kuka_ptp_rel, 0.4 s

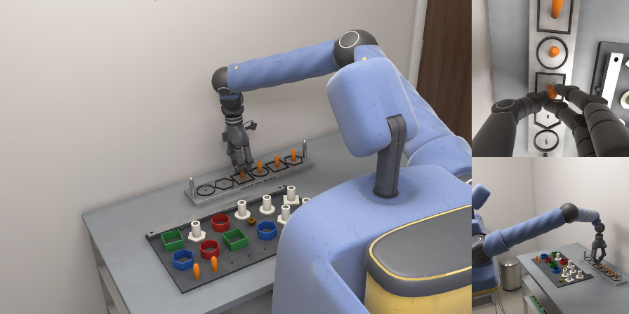R joints 111 9 -126 70 -70 32 -39, 924 -52 861, -6 -3 -100, -99 -13 7, 0, tips 0 -13 175, 15 15 179, -15 -3 173. Torso joints 562. Base. Camera -563 487 1822, 82 -29 -50, -36 -93 -6

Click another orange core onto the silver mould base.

PTP_REL {A1 -0.72, A2 -0.09, A3 -0.11, A4 -0.29, A5 0.38, A6 -0.41, A7 0.03}
